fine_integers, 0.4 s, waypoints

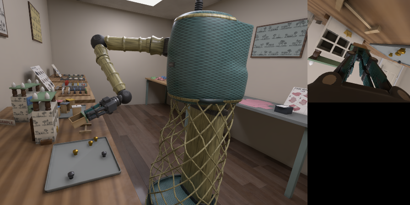R 646 -70 100, 91 25 -33, -33 92 -20, 15. Base. Camera 719 800 394, -45 -86 -25, -89 45 6
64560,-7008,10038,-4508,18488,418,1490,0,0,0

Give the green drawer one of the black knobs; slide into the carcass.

65909,-4329,8538,-1003,16710,-50,0,-3,0,4
